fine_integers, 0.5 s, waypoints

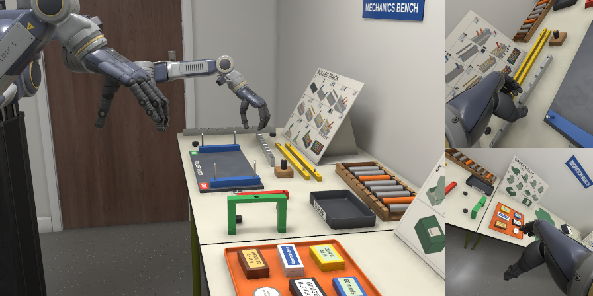R 418 -418 309, 0 0 -100, 100 0 0, 96, tips 15 -12 123, 21 106 124, 4 106 125, -13 107 122, -28 104 102. L 587 448 95, 0 -1 -100, -96 29 0, 34, tips 15 -22 125, 21 -71 125, 4 -71 125, -13 -72 122, -27 -74 109. Base. Camera 691 -1272 511, -12 95 -28, 99 12 -2
41848,-41755,30867,-22193,-22200,3,9600,1494,-1203,12306,2112,10565,12424,394,10633,12532,-1255,10668,12163,-2814,10436,10223,58654,44799,9466,18666,-25170,50,3376,1513,-2231,12451,2103,-7102,12522,386,-7112,12522,-1286,-7158,12172,-2726,-7412,10881,0,0,0

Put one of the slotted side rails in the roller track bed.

41854,-41759,30866,-22188,-22194,-12,9600,1492,-1200,12307,2112,10562,12425,393,10631,12533,-1256,10666,12164,-2815,10434,10224,61935,45850,7103,22478,-21979,-44,3336,1496,-2273,12451,2105,-7096,12524,383,-7105,12525,-1288,-7151,12175,-2729,-7394,10881,-3,-6,-2
